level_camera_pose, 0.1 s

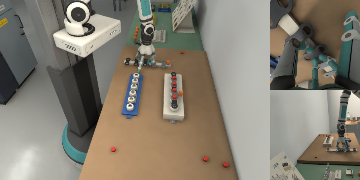R 70 759 1062, 0 100 0, 99 0 -13, 24, tips 0 -20 132, 107 -35 134, 11 16 132, -11 17 132, -107 -35 134. Base. Camera 1620, 0 69 72, 100 0 0
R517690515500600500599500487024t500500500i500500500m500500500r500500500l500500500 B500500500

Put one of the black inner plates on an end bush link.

R517690515500600500599500487009t500504498i494502505m499497498r501497498l506502505
